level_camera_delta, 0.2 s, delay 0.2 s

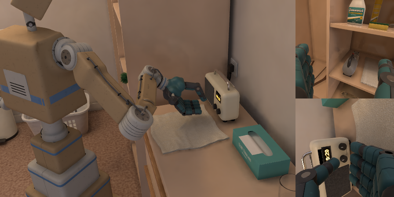R 173 757 1303, 83 56 0, -56 83 -1, 23, tips 0 -26 180, 43 23 183, 14 23 183, -14 23 183, -43 23 183. L -453 916 1927, 86 7 51, 51 -12 -85, 156, tips 0 97 180, 43 -93 183, 14 -93 183, -14 -93 183, -43 -93 183. Camera 1665, -4 48 87, 100 8 0

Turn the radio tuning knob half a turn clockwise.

R526518502500500500501t500499500i500500500m500500500r500500500l500500500 L500500500500500500500
